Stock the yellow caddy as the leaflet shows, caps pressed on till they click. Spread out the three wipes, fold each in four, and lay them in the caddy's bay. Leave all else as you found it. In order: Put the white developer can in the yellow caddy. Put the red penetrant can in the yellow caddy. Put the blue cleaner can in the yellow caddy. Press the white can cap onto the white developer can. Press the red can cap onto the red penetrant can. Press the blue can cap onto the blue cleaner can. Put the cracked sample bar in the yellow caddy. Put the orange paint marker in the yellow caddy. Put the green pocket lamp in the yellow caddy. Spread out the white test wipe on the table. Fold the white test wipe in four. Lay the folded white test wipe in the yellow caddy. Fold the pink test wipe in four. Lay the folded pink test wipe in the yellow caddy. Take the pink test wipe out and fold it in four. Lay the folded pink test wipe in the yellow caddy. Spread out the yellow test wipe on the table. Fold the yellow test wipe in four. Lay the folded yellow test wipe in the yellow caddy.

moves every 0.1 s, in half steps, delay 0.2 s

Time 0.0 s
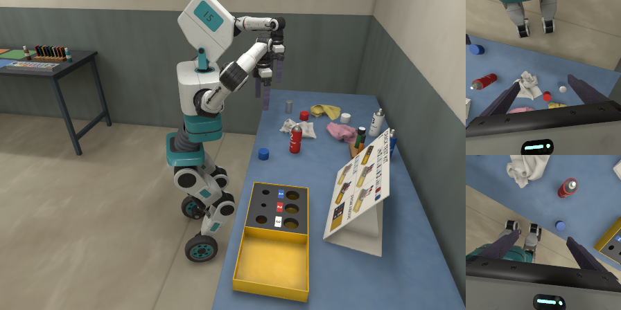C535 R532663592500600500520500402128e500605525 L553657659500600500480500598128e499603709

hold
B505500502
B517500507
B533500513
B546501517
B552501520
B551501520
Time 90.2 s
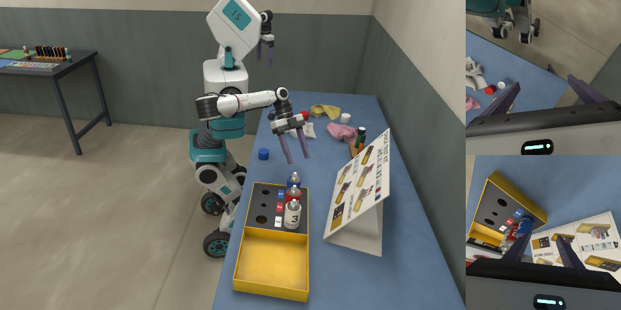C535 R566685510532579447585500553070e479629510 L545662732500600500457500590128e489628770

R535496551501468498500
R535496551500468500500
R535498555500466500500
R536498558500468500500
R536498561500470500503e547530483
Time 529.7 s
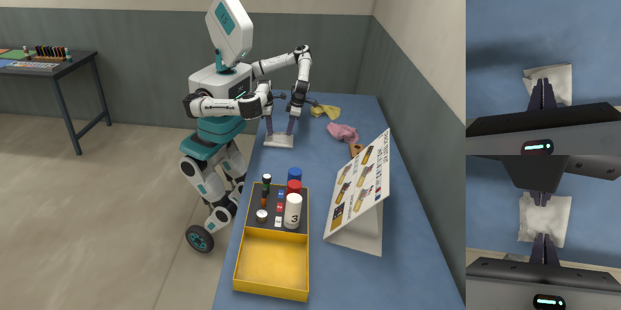C535 R546714606516599502481505402005e515639532 L569714607486599508481505402004e590632674

hold
R500500500
R500502500 L500502500
R503506499497500501500 L499510497499500502500
R507514500 L497520494496500502500
R512518500495500501500 L496528491495500504500
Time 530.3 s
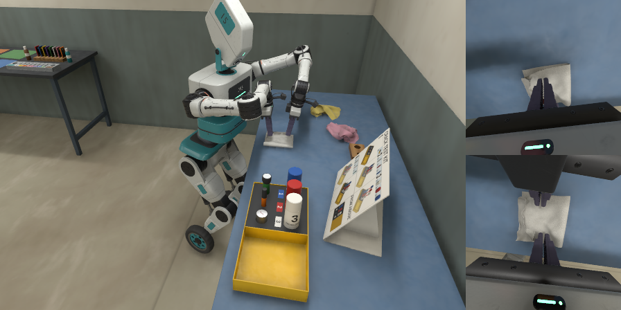C535 R546714606516599501481505402005e516639533 L569715606485599508481505402004e591633674

R512520500493500500500 L496530491495500504500
R508518502 L498526492
R503516502 L498520496497500501500
R502514501 L499516497
R502514504 L502512501
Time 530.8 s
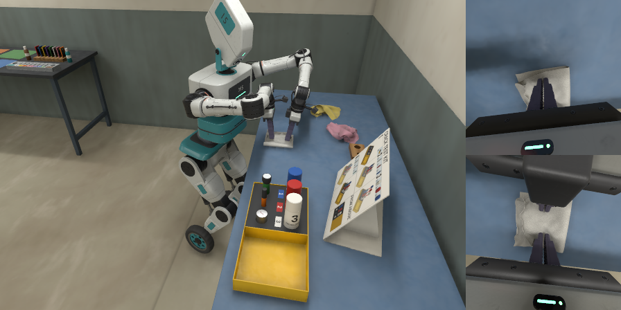C535 R548719606515599498481501402005e519641536 L568722604483598504480501402004e592637673

R501512510499500502500 L500508500
R499508513 L500506500
R500506516
R499504518501500503500
R500502521e509496519
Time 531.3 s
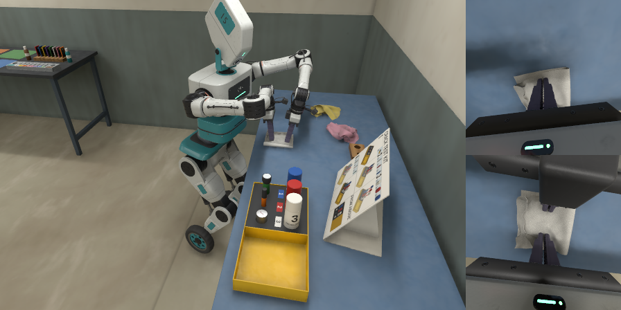C535 R549722608515599497481500402005e520642538 L568723604483598504480500402004e592638673

R500500523501500503497
R499500522501500503500
R499500522502500504500
R499500522502500504509
R499500522501500503500
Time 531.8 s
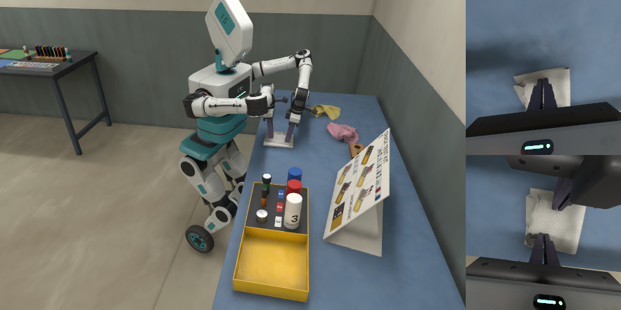C535 R548722615512599498480500402005e523642544 L568723604483598504480500402004e592638673

R499500522501500503500
R496500523501500505500
R494500522
R495500520501500503500
R495500520501500503500
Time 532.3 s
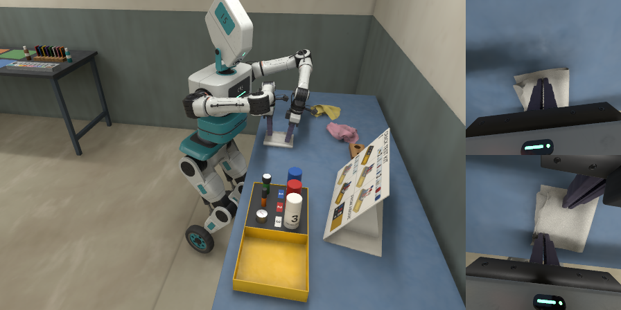C535 R547722621508600499480500402004e526643550 L568723604483598504480500402004e592638673

R496500523501500503500
R497496521501500503500
R501490519501500503500
R503482518
R504478516
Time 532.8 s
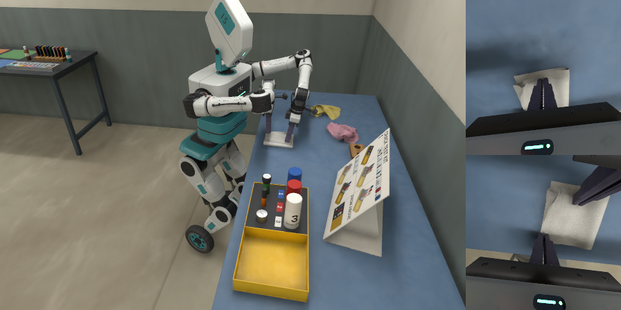C535 R546721627505600499480500402004e528643555 L568723604483598504480500402004e592638673

R504480514
R503484511
R501492505
hold
hold
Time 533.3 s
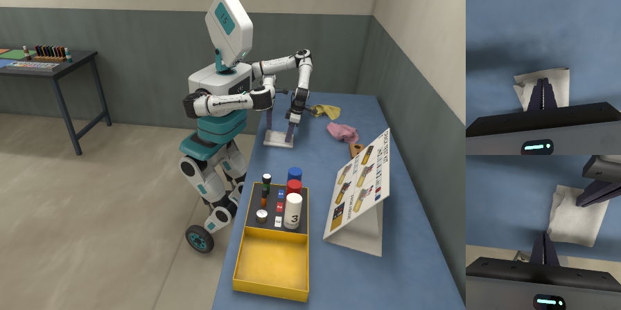C535 R547717630505600499480500402004e528641558 L568723604483598504480500402004e592638673

hold
hold
R503500499
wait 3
R505502491501500498540
R507504483499500497500
R510506478499500495500
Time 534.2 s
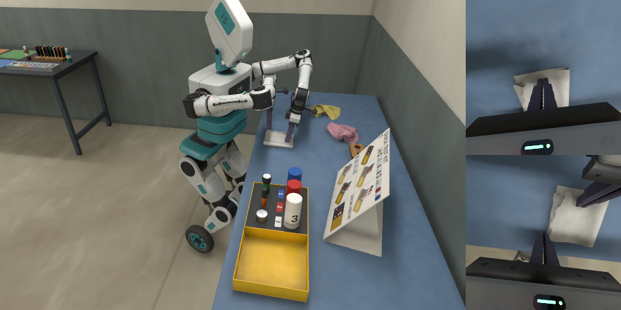C535 R547717630505600499480500402004e528641557 L568723604483598504480500402004e592638673

R511506477499500495500
R510508478499500495500
R510512483
R507514488499500497500
R504514493499500497500
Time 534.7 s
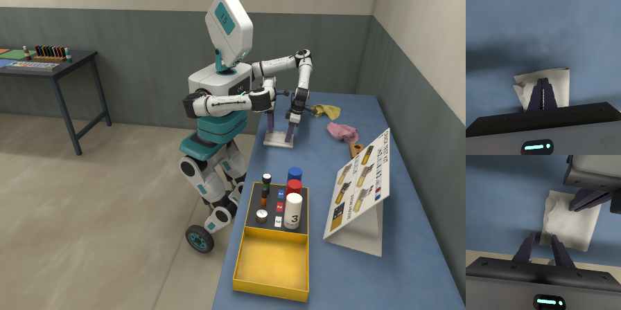C535 R550718625510599498480500402044e527641553 L568723604483598504480500402004e592638673

R502514497499500497500
R501514498
R501514498
R500512500
R500508500 L501500503
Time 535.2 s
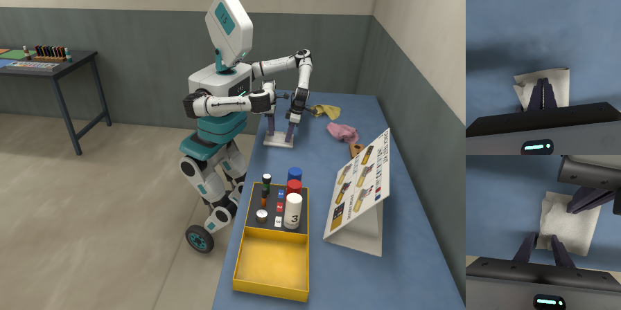C535 R550722623512599498480500402044e527643552 L568723604483598504480500402004e592638673

L501496505
L505496512
L506498517
L507500520e500492521
L506500522
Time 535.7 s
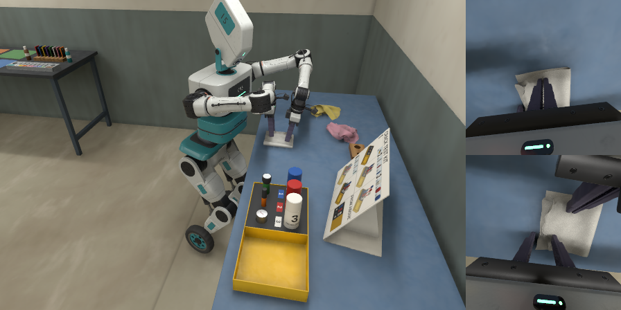C535 R550723623512599498480500402044e527643552 L568722606483598504480500402004e592638676

L507500520
L508502521
L508500521
L507500520
L507500520
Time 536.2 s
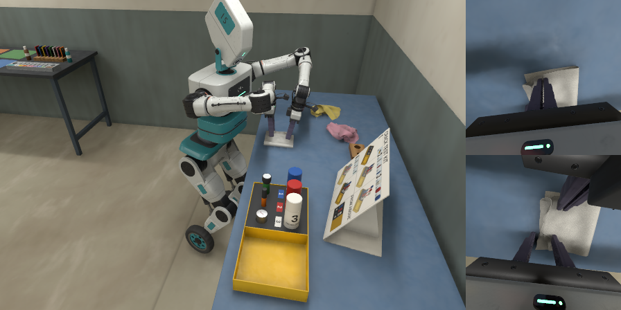C535 R550723623512599498480500402044e527643552 L570722612483598504480500402004e592637682

L509500519
L511500520
L511500520
L509500519
L509502519
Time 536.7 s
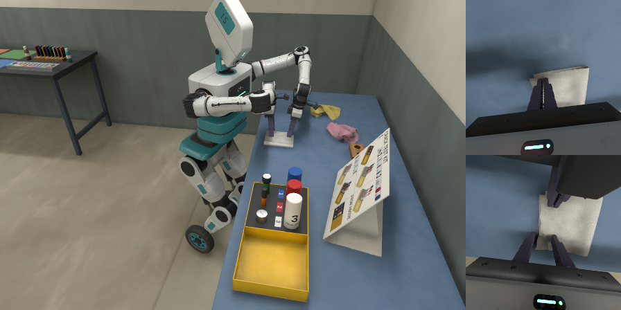C535 R550723623512599498480500402044e527643552 L573722617483598503480500402004e592637688

L511502520
L511500520
L508496518
L507492516
L505486515
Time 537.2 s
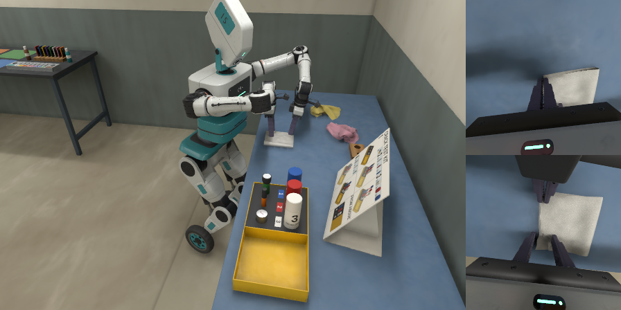C535 R550723623512599498480500402044e527643552 L575722623483598504480500402004e591638694

L504482514
L501482510
L500484507
hold
L502498501
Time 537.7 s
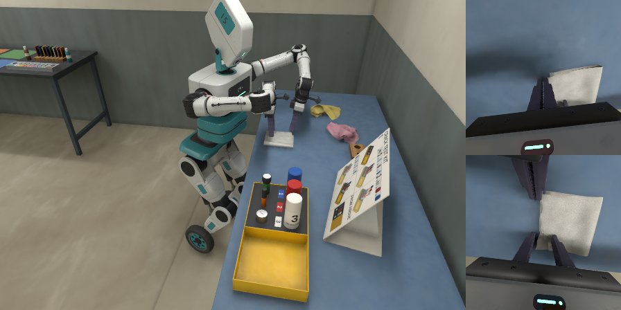C535 R550723623512599498480500402044e527643552 L576718626483598503480500402004e590637697

hold
hold
L496500495500498500540
L494500490498498499540
L492500486499498497540
L491500483501498498540
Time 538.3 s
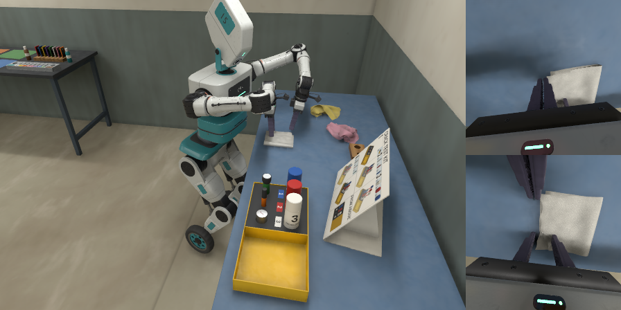C535 R550723623512599498480500402044e527643552 L576717626483598503481500402004e590637697

L491502483500498500540
L492506486498500499521
L494508487
L494508487500500500500
L494508490
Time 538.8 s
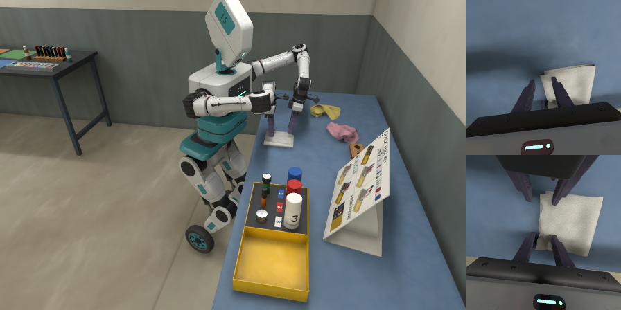C535 R550723623512599498480500402044e527643552 L573718622485599503482500402044e591636693

L497506494
L498504496
hold
hold
hold
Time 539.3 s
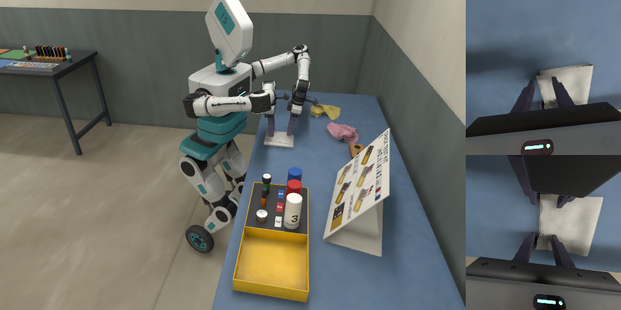C535 R550723623512599498480500402044e527643552 L572719620484599503482500402046e591636691

L500504500
R501506498 L501508498e499496497
R501504498 L501512498
L501512498
L498514499
R501500498 L499512497
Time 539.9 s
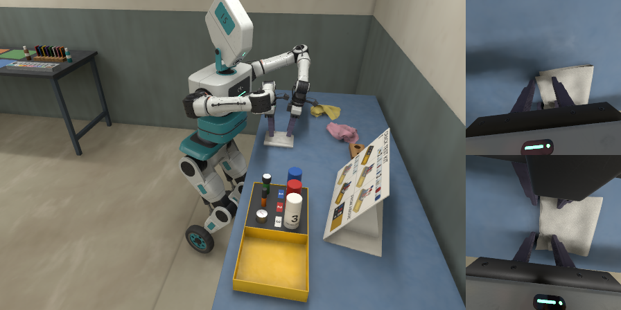C535 R550723623512599498480500402044e527643552 L572721620484599503482500402046e591637690

R501494498 L499508497
R502488497 L501506498
R500482496 L500506500
R500482493
R501490487
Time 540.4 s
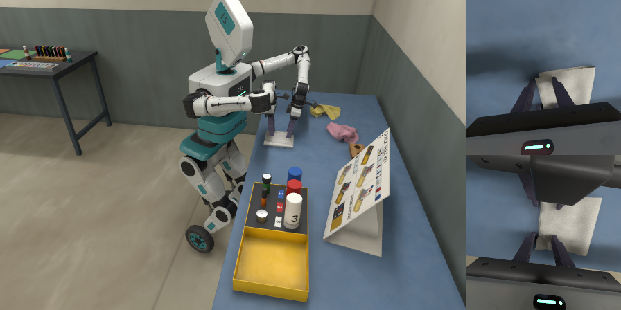C535 R551721623512599498480500402044e526642551 L572723619484599502482500402045e592637690

R501498482501500498500
R500502479499500497500
R500504479
R500508484
R501512491
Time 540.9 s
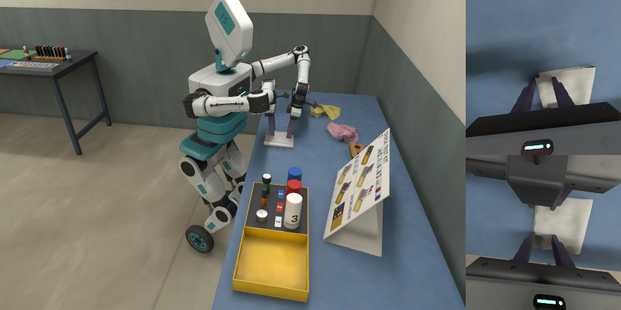C535 R551719618513599498481500402044e524641547 L572723619484599502482500402045e592637690

R501514498
R500514504
R499508513501500503500
R498502520
R497500521501500503500
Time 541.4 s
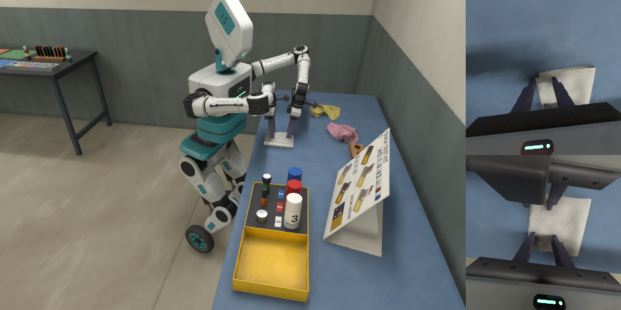C535 R550722618513599498481500402044e525643547 L572723619485599502482499402045e592637690

R497502521500500504500
R499502522501500505500
R499500522
R497500521501500503500
R497500521501500505500
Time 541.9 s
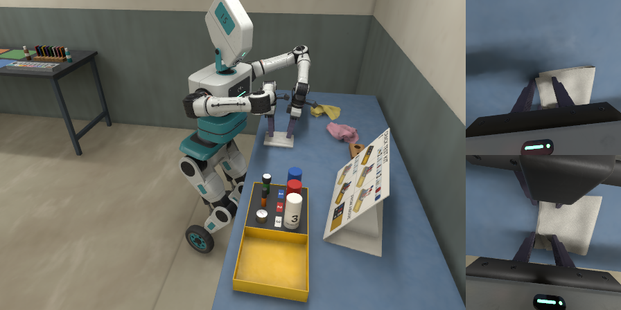C535 R550722624509600498481500402044e527644553 L572723619484599502482499402045e592637690

R496502523501500505500
R497502521502500504500
R496500523502500504500
R496500523501500505500
R497500521
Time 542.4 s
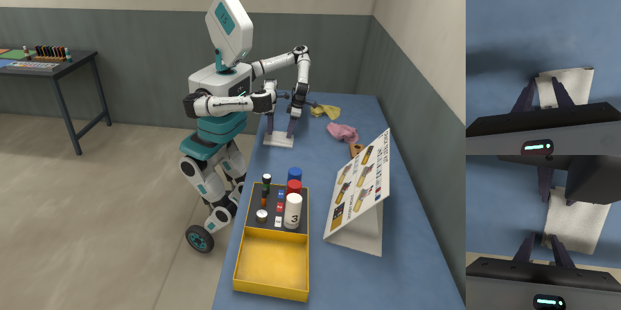C535 R549722630505600500480501402044e529645558 L572723619485599502482499402045e592637690

R498498520501500503500
R500486512
R504476505
R506470501
R505470499
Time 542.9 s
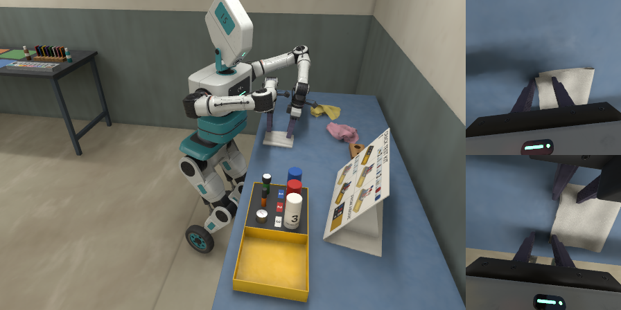C535 R548720634502600500480500402044e530644562 L572723619484599502482499402045e592637690

R504478486499500497500
R505488471498500492500
R506496462498500492500
R505500459498500492500
R506500462498500492500
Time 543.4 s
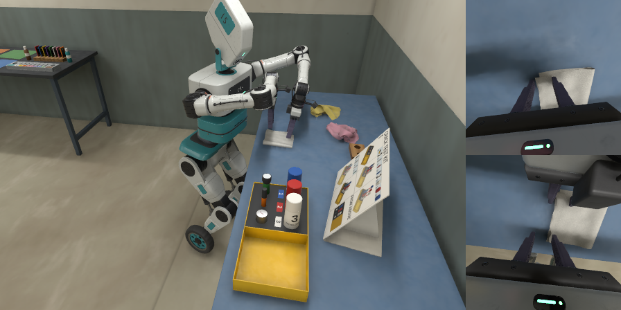C535 R549715630506600499481500402044e528641557 L572723619484599502482499402045e592637690

R505500468500500493500
R504500481
R501500494498500499500
hold
hold
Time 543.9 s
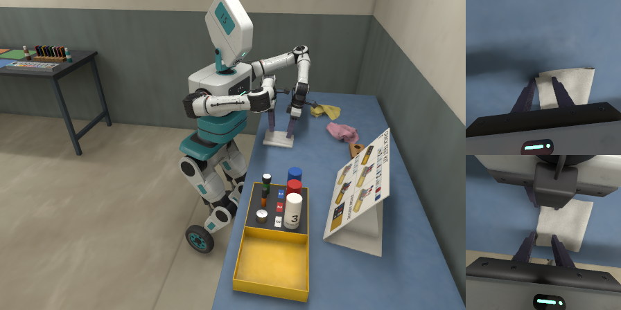C535 R550714623512599499481501402044e526640551 L572723619484599502482499402045e592637690

R501510503
R501518505
R500522507501500503500
R499524506
R500522504
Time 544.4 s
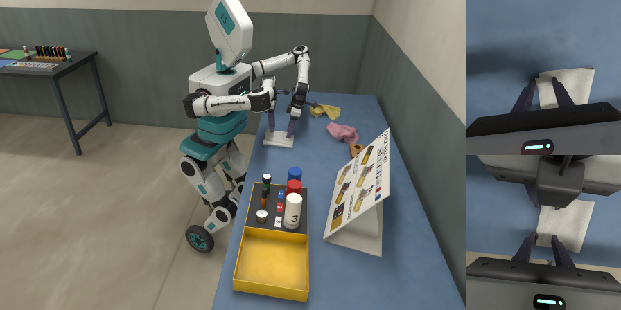C535 R550717623512599498481500402044e527641552 L572723619484599502482499402046e592637690

R501518503
R501514503
R500512500
R500512500
R500510500
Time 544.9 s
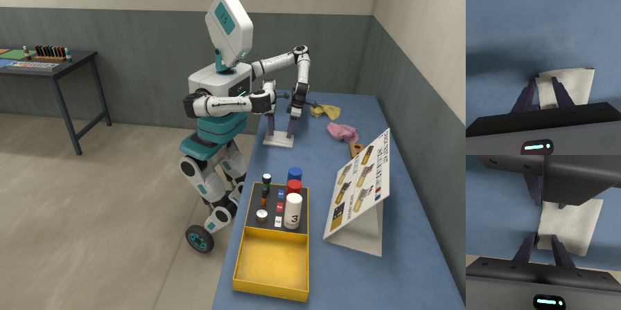C535 R550722625511599498481500402044e527644553 L572723619484599502482499402045e592637690

hold
hold
R500506500502500501488 L500506500502500501488
hold
hold
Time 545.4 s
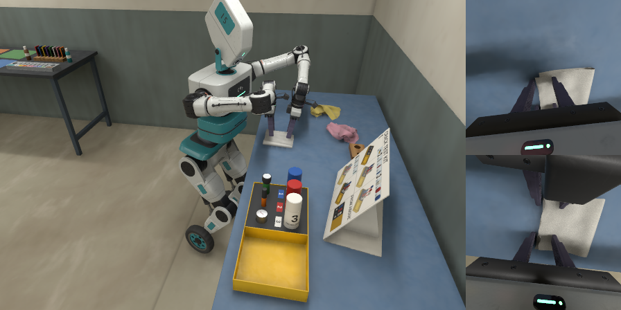C535 R550723625511599498481500402044e528644553 L572723619484599502482499402045e592637690

hold
L501506503
hold
hold
hold
